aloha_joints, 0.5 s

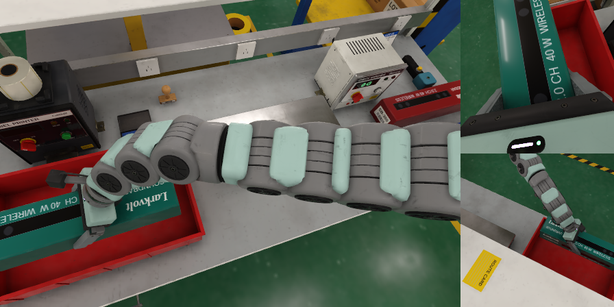R joints 10 20 13 4 36 -16 -41, 812 -311 213, 57 -4 -82, -8 -100 0, 99. Torso joints 516. Base. Camera 620 -76 867, -26 -36 -90, -91 40 11
[0.167, 0.345, 0.222, 0.067, 0.622, -0.283, -0.714, 0.90, 0.516, 0.000, 0.000, 0.000]

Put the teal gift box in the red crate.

[0.153, 0.343, 0.233, 0.073, 0.629, -0.289, -0.706, 0.81, 0.482, 0.000, 0.000, 0.000]
